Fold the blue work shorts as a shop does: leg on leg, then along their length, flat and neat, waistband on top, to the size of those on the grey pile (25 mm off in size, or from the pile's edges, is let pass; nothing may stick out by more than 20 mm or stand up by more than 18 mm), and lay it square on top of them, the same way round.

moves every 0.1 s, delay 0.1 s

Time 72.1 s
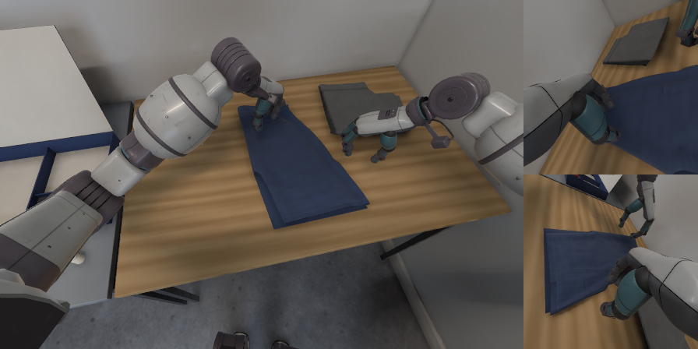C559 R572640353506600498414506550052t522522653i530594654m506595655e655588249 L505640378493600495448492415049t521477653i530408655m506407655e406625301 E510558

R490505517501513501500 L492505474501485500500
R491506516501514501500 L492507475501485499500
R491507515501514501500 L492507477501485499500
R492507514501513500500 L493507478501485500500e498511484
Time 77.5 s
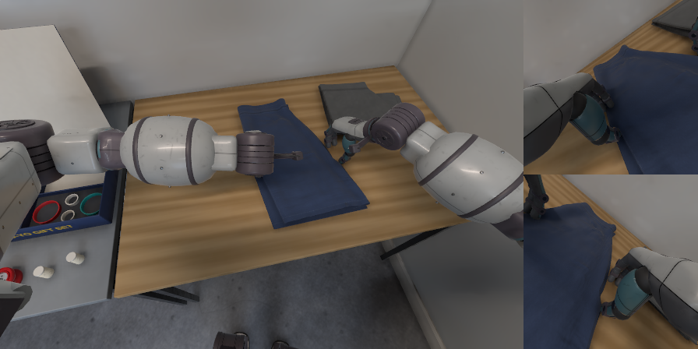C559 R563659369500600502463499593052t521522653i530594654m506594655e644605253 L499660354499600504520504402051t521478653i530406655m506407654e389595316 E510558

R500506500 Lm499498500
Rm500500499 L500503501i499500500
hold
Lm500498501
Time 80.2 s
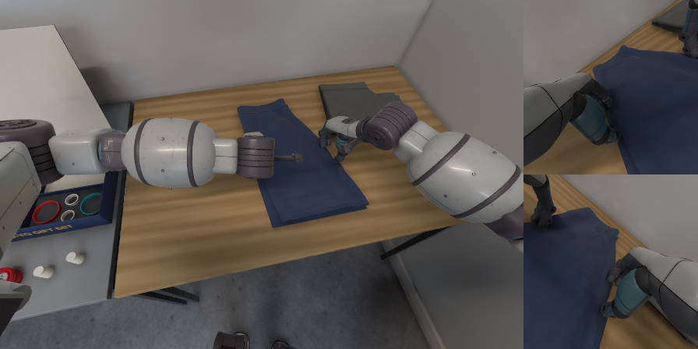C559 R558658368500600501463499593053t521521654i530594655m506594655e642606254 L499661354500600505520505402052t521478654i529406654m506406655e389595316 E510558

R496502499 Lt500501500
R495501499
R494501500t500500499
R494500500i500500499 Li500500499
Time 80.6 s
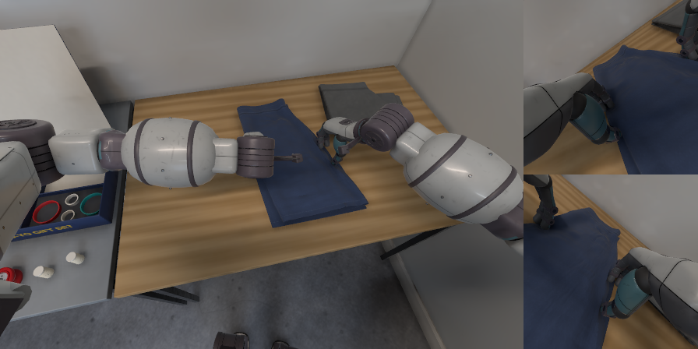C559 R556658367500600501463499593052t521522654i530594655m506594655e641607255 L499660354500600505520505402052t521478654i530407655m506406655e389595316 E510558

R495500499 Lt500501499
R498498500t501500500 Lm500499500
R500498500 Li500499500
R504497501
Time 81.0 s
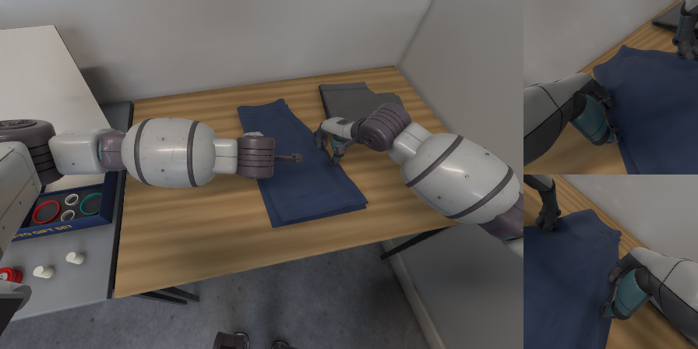C559 R555658367500600501463499593052t521522653i530594654m506594655e641607255 L499661354500600505520505402052t521478653i530406654m506406655e389595316 E510558

R506499501
R508499502 Li499500500
R507501502
R506501502 Lt500500501m499500500
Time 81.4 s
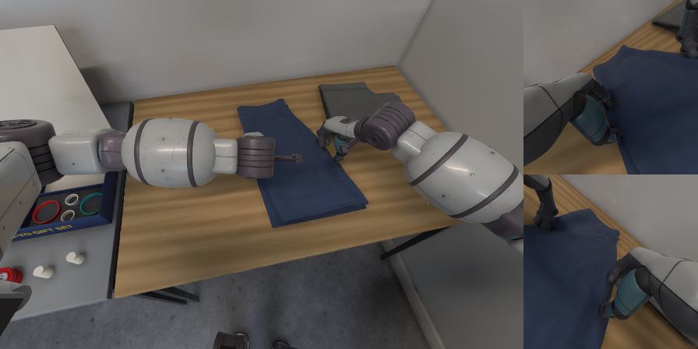C559 R557657368500600501463499593052t522522653i530594654m506594655e642607254 L499661354500600505520505402052t521479653i530406655m506406655e389595316 E510558

R504502501
hold
R501501500 Lm500499500
hold
Li501500500
hold
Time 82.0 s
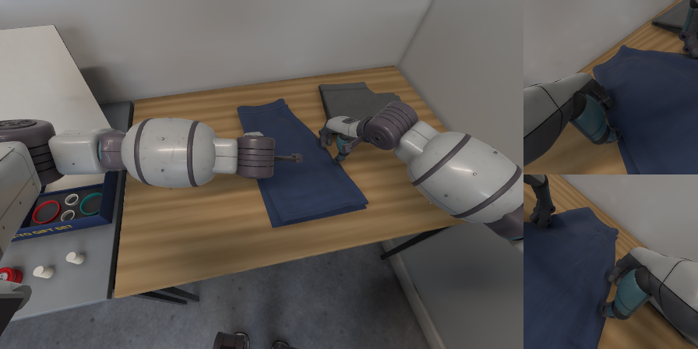C559 R558658368500600501463499593052t522522653i530594654m506594655e642606254 L499661354500600504520504402052t521478654i530406655m505406654e389595316 E510558

R501501500
R502503500 L500502500m501499500
R502504500 L500503500
R501504500 Lt500500499
R500503501
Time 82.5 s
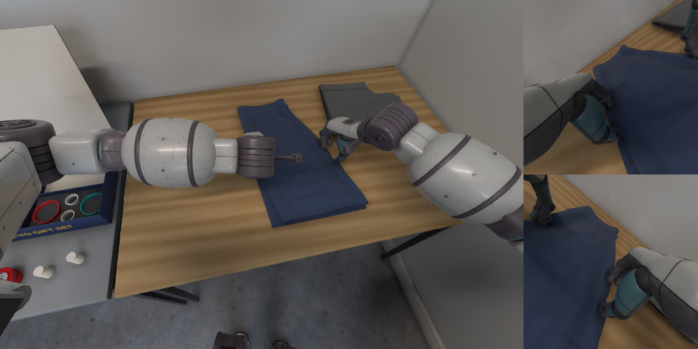C559 R559659368500600501463499593052t522522653i530594654m506594655e642606253 L499661354500600504520504402052t521478653i530406655m506406654e389595316 E510558

R500503501t499500500
L500503500m500500501
Rt499502500m500498500 Lt500499500i500501500
Rt500504499i500499500 Lt501495500i500503500m500501500
Rt501514498i500492499m500495499 Lt501485499i499510499m500504499
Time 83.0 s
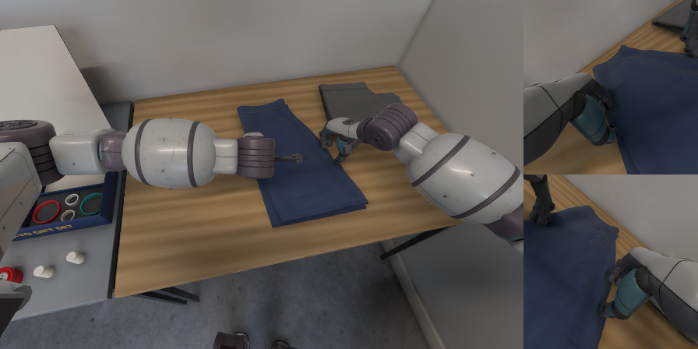C559 R559659368500600501463499593051t522522653i530594654m506593655e642607254 L499661354500600505520505402051t521477653i530406655m506406655e389595316 E510558

Rt501523496i500486498m500493498 Lt502476496i499516497m500508498
Rt502527494i500483497m500491497 Lt502473494i499518496m500510498
Rt502521495i500486497m500491498 Lt501482495i500513497m500509498
Rt501507499i500494500m500494500 Lt500496499i500506499m500505500
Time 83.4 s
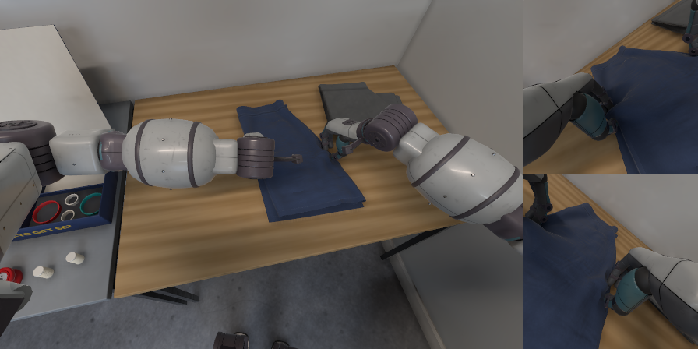C559 R559659368500600501463499593011t523549648i530577651m506584652e642607253 L499661354500600504520504402013t523452648i529422652m506417652e389595316 E510558

Rt500499502i500499501 Lt500503502i500501501m500501501
Rt498489504i500506502m500502501 Lt499510503i500496501m500497501
Rt498481504i500511502m500506501 Lt499516504i500491502m500494502
Rt498481504i500512503m500507502 Lt499516503i501490502
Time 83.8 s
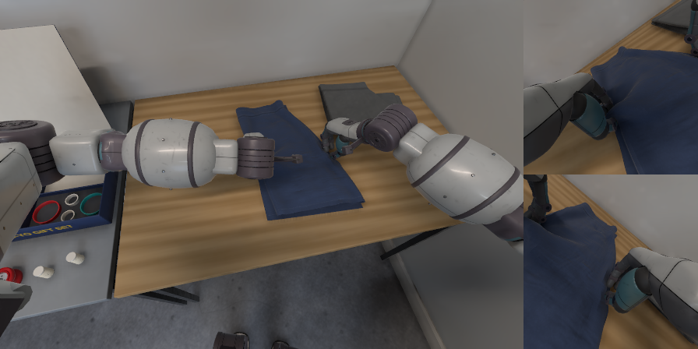C559 R559659368500600501463499593020t522541651i530580653m506583653e642607253 L499661354500600505520505402022t522460651i529420653m506416653e389596316 E510558

Ri500509502 Lt499515503i501491502m500495502
Rt500490501i500507501 Lt499512502i501493501
Ri500507501m500501500 Lt500511501i500495501m500499500
Rt500493501 Lt500510501
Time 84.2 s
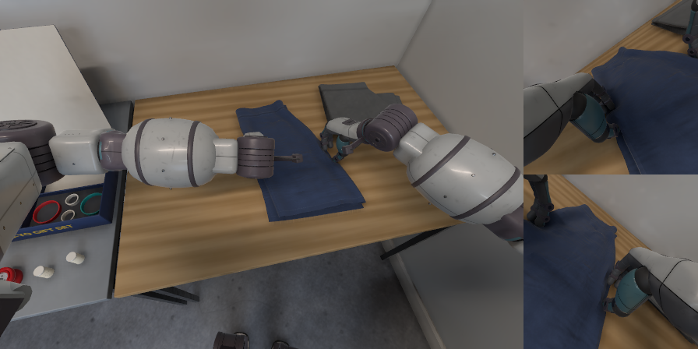C559 R559659368500600501463499593036t521530653i530586654m506588655e642607254 L499661354500600504520504402039t521470653i530411655m506411655e389595316 E510558

Rt500494501i500507501
L500503499500500501500
Rt500502500i500501500 Lt500501500i500501500
Rt501510498i500494499m500497499 Lt501489498i500508498m500504499
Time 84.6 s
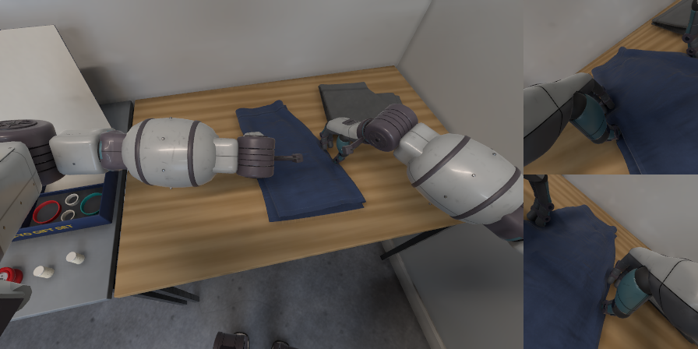C559 R559659368500600501463499593042t521526653i530589655m506588654e642607254 L499661354499600504520504402043t521474653i530410655m506411655e390595316 E510558

Rt501519496i500489497m500494498 Lt502479496i500515497m500507498
Rt502523495i500485497m500493498 Lt503471492i500519495m500509497
Rt503527491i500482495m500491497 Lt503471491i499519495m500510497
Rt502518494i500488497m500492498 Lt501483495i499513497m500508499
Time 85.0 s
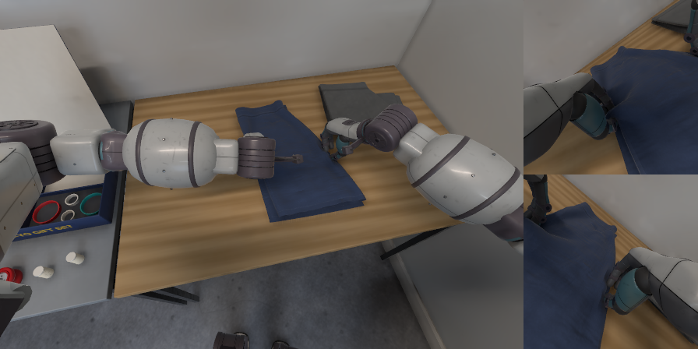C559 R559660368500600501463499593007t523550648i530573651m506581652e642607253 L499661354499600504520504402006t523449648i530425652m506421652e390596316 E510558

Rt500507498i500494499m500494500 L500501500t500494499i500507498m500504500
Rt499497502i500500501m500498501 Lt500498500i500506499m500502501
Rt499495503i500500501 Lt500500501i500505499
Rt499493503i500501501m500500501 Lt499504502i500502500m500499501
Rt499493503i500502501 Lt498512504i500493502m500497502
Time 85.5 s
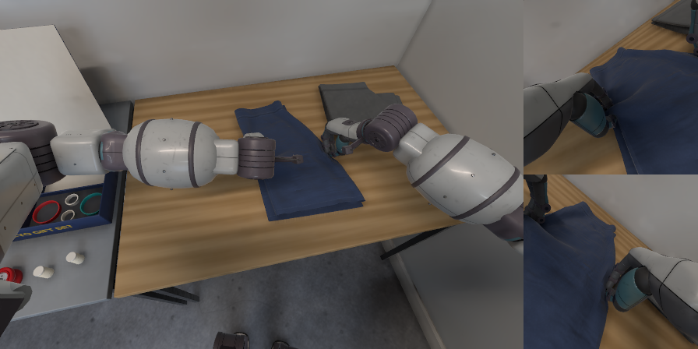C559 R559659368500600501463499593000t523552648i530571652m506575652e642607253 L499661354499600505520505402004t523450649i530426653m506425652e390596316 E510558

Rt499487504i500508503m500503502 Lt498514504i500495502m500496502
Rt499491504i500506503m500502502 Lt499509503m500498502
Rt500497502i500504501m500502501 Lt500503501m500499501
Rt501507498i500498499m500498499 Lt501492498i500504499m500502499
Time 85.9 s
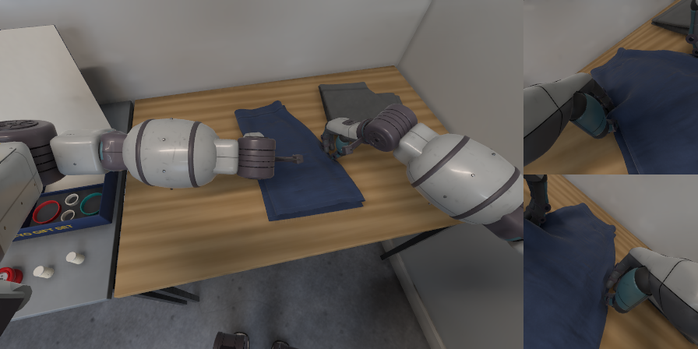C559 R559659368500600501463499593016t521540653i530575654m506578654e642607254 L499661354499600505520505402018t521460653i530422654m506422654e390595316 E510558

Rt501513496i500494498m500495498 Lt502485496i500509497m500505498
Lt502478493i500513496m500507497
Rt502515495i500490497m500494498 Lt503473489i500518494m500509497
Rt503521491i499486494m500493497 Lt503476489i500518493m500508497
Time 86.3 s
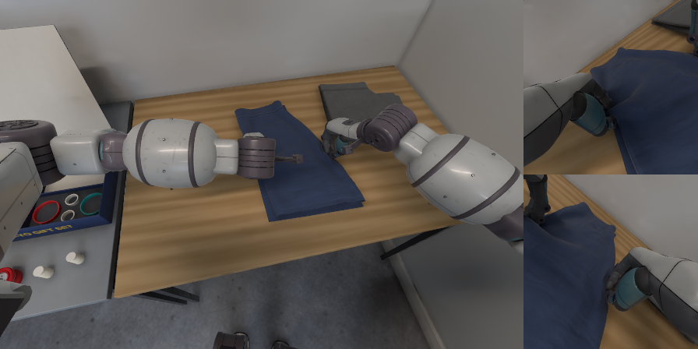C559 R559659368500600501463499593000t522552650i530570652m506573653e642607253 L499661354499600505520505402002t522449650i530425653m506427652e390596316 E510558

Rt503521490i499486494m500493497 Lt503476489i499519493m500507498
Rt503519491i499485494m500495498 Li499520492m500506498
Rt504519491m501496499 Lm501506498
Ri500483493 Lt503476489i499521492m501507497
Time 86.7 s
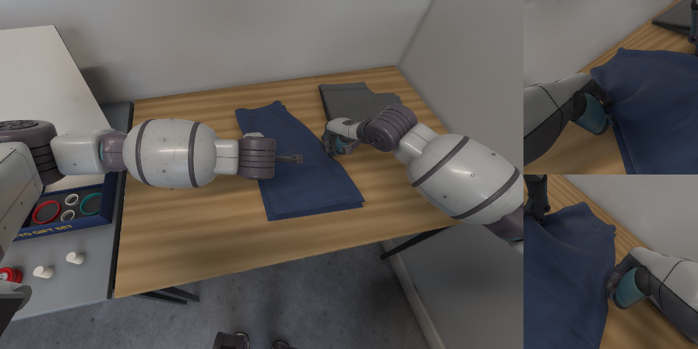C559 R559660368500600501463499593000t521558648i529570652m506567650e642607253 L499661354499600505520505402000t522446650i530425654m506430652e390596316 E510558

Rt504519491m500496499
Rt504520491i500482493m500496499
Lt503476489i499522492
Ri500481493m500496499
Rt505521490m500495498 L499502500m500507497
Ri501480492 Lt504475488i500522491
Rt505522489 Lm500507497
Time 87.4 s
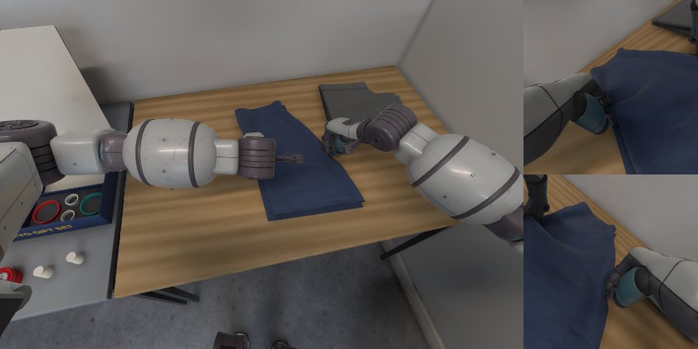C559 R559659368500600501463499593000t521558649i529569653m506565651e642607253 L499661354499600505520505402000t522446650i529426654m506431652e390595316 E510558

Rm501495498
Lm501507497
Li500523491
Rt503522489
hold
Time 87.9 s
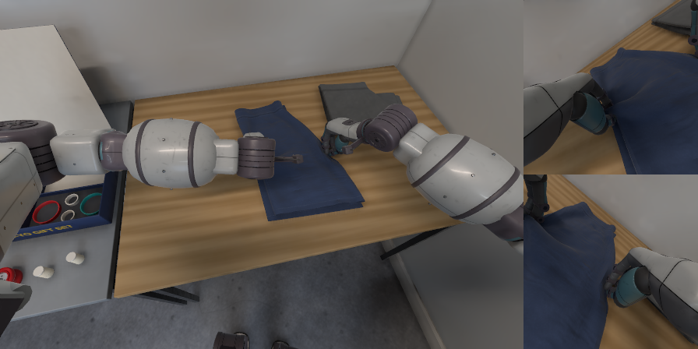C559 R559659368500600501463499593000t522559649i533568653m506564651e642607253 L499661354499600505520505402000t522447650i529426654m506431652e390595316 E510558

Rt503522490 Lt504474488
R500497500t502514494i497486494m500498499
R500494500t500498501i498495499m500504502
R500491500t499484504i499505501m499510503 Lm500508497
R499491500t499487504i498503501m499506503
R499491501t500487503i499506501m500507502
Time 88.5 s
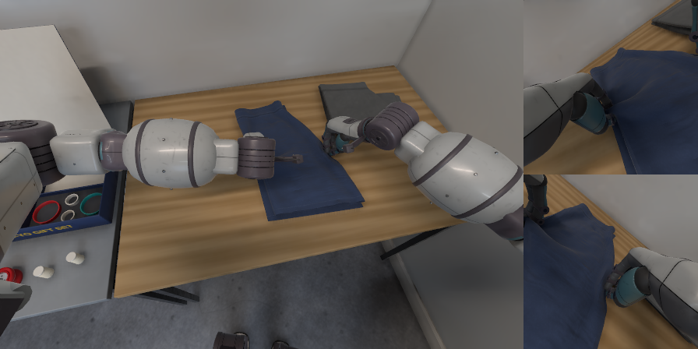C559 R559657368500600501463499593000t521550652i531570654m506571653e643606254 L499661354499600505520505402000t522446650i529426654m506431653e390595316 E510558

R499492501t500495501i499502501m500501501
R498493500t500495500i500504500m500504500 Lt504473488
R497495499t500493500i500507500m500506500
R495496499t500490500i500510500m500510500
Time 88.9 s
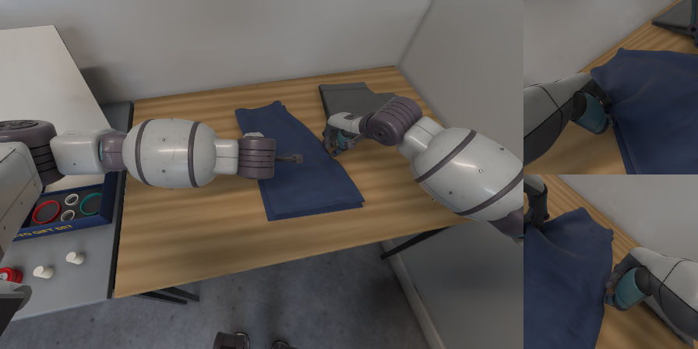C559 R558654368500600501463499593013t521541653i530575655m506575655e643605254 L499661354499600505520505402000t522446651i529426654m506432653e390595316 E510558

R494497499t500489500i500511500m500511500 Lt504473487i500524490m501508496
R493499499t500489500i500511500m500511500e499499503
R493500499t500489500i500511500m500511500
R493500499t500490500i500510500m500510500
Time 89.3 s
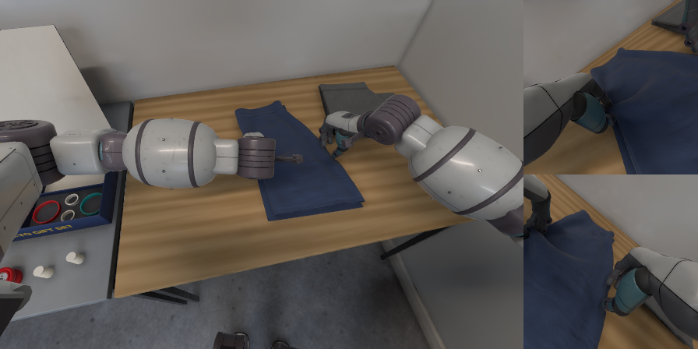C559 R556653368500600501463499593036t521530653i530586655m506587655e642605255 L499661354499600505520505402000t522446651i528425654m506431653e390595316 E510558

R494500499
R495501500
R496501500
R497501500
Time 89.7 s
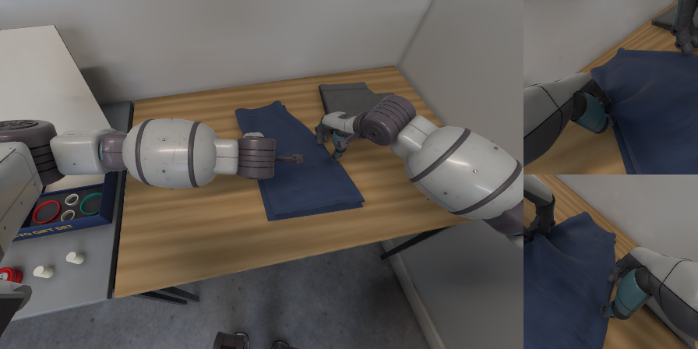C559 R554653367500600501463499593056t521520653i530596655m506596655e641606256 L499661354499600505520505402000t522446651i528425654m506431653e390595316 E510558

R498500500
hold
hold
hold
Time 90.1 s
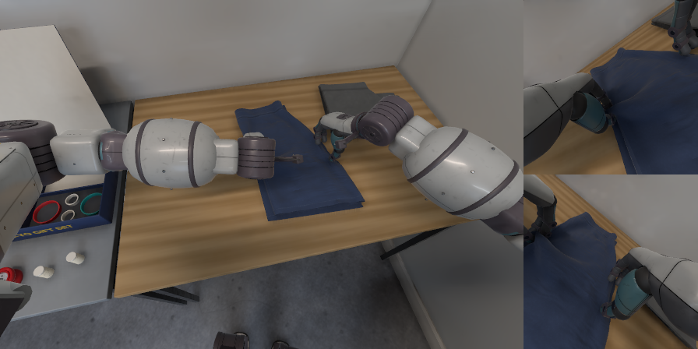C559 R553653367500600501463499593056t521520653i530596655m506596655e641606256 L499661354499600505520505402000t522446651i528425654m506431653e390595316 E510558

R499501500500501501500
R498502499
R497504498500502500500
R497506498
R497508498500502500500
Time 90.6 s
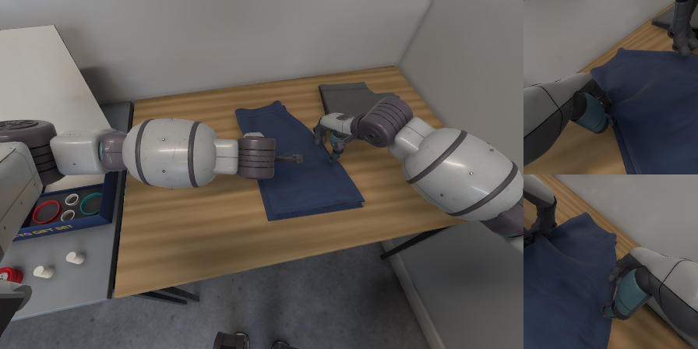C559 R552654366499600501465499594056t521520653i530596655m506596655e640607256 L499661354499600505520505402000t522446651i528425654m506431653e390595316 E510558

R499508499500503500500
R499509500500503500500
R499509500500503500500
R499508499500503500500
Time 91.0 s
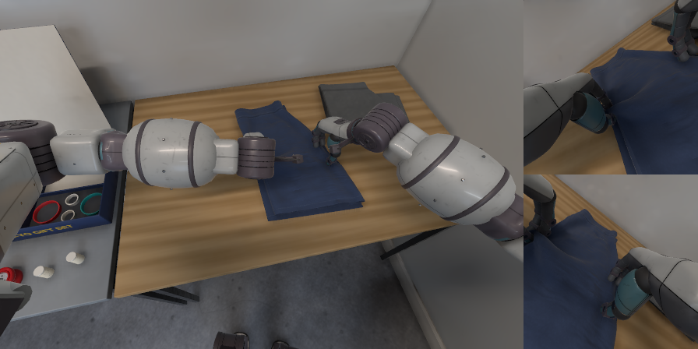C559 R552657366499600501468498595056t521520653i530596655m506596655e639610255 L499661354499600505520505402000t522446651i528425654m506431653e390595316 E510558

R500506499
R500505500500501499500
R500505500500501500500t501499500
R500505500500501500500
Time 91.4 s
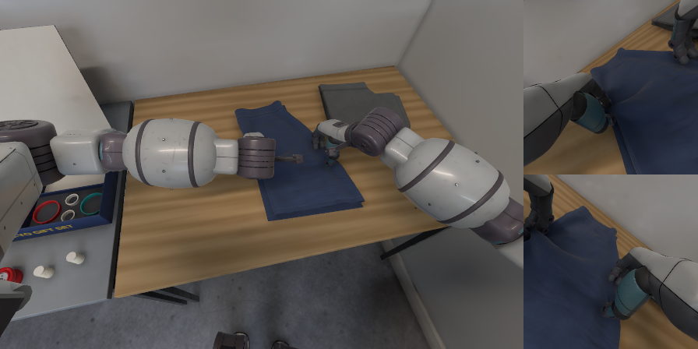C559 R551659366500600502471498596056t521520653i530596655m506596655e638611255 L499661354499600505520505402000t522446651i528425654m506431653e390596316 E510558

hold
Rt501502500i499499500
Rt501508499i499495499m500498499
Rt502514498i499491499m500496499
Rt502519497i500488498m500494499
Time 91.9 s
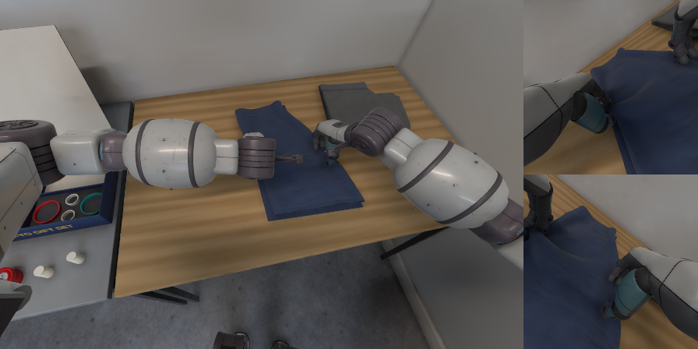C558 R551659366499600502472498596052t520523653i530595654m506595654e638611255 L499661354499600505520505402000t522446651i528425654m506431653e390596316 E510558

Rt503525495i500484497m500492499
Rt502517497m500493499
Rt500506500i500494500m500495500
Rt499497502m500497501
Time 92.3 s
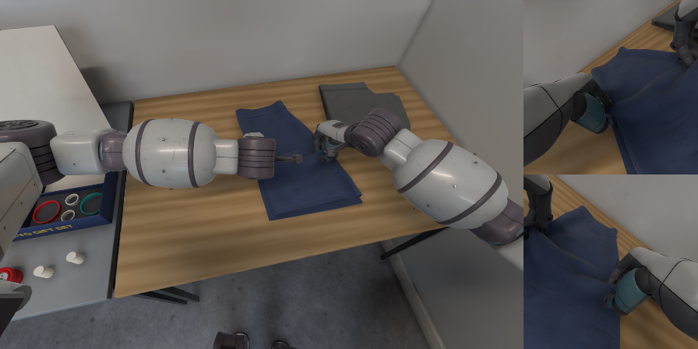C559 R551659366499600502472498596020t523544649i530581652m506588653e638611254 L499661354499600505520505402000t522446651i528425654m506431653e390596316 E510558

Rt499494502i500501501
Rt499490502i500505501m500501501
Rt499485503i500509502m500504501
Rt499485502i500510502
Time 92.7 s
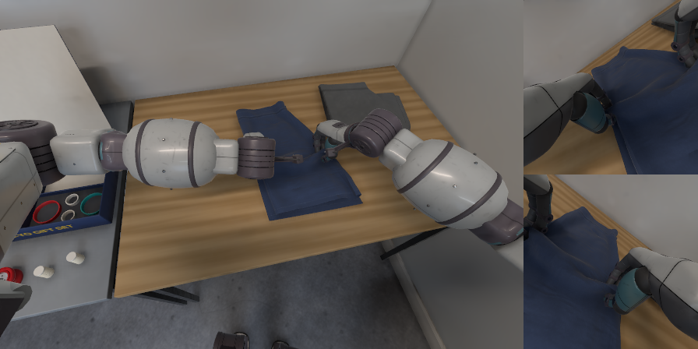C559 R551659366499600502472498596025t522539651i530582653m506586654e638611254 L499661354499600505520505402000t522446651i528425654m506431653e390595316 E510558

Rt499486502i500509502m500504501
Rt500488501i500507501m500503501
Rt500490500i500506500
Rt500492500i500506500m501502500
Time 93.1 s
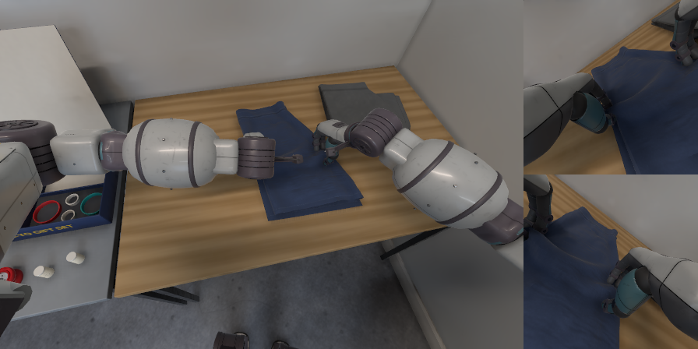C558 R551659366499600502472498596044t521526653i530589655m505591655e638611255 L499661354499600505520505402000t522446651i528425654m506431653e390596316 E510558

hold
hold
Rt500504500i500499500m500498500
Rt501507500i500497500
Rt502521497i500488498m500494499
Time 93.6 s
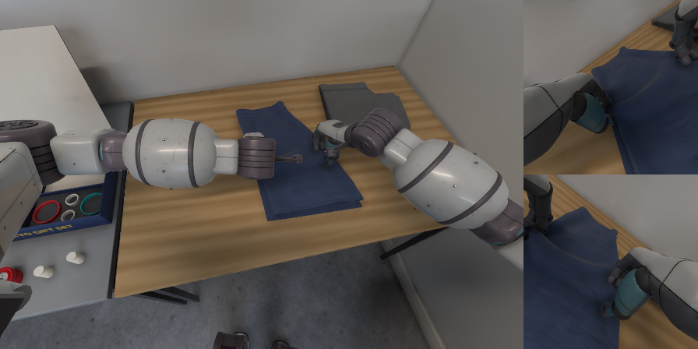C559 R551659366499600502472498596048t521523653i530591654m506591654e638611254 L499661354499600505520505402000t522446651i528425654m506431653e390596316 E510558

Rt503533492i500479495m500489497
Rt503534490i500478494m500488497
Rt502521493i500485496m500490497
Rt500506499i499493499m500494500
